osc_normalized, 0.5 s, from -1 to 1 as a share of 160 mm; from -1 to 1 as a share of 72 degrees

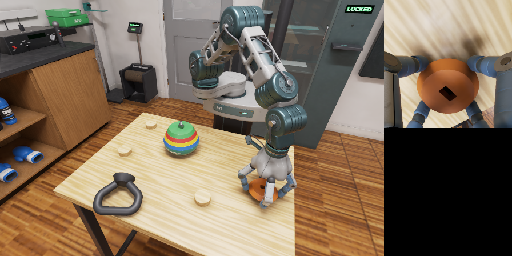R 509 230 27, 0 0 -100, -15 99 0, 83, tips 0 -51 157, 50 0 157, 0 52 157, -52 0 157. Base. Camera 982 180 558, -76 -31 -58, -38 92 0

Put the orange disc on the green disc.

[-0.048, -0.150, 0.178, 0.000, 0.000, -0.014, 0.15, 0.000, 0.000, 0.000, 0.000, 0.000, 0.000, 0.000, 0.000, 0.000, 0.000, 0.000, 0.000, 0.000, 0.000, 0.000]
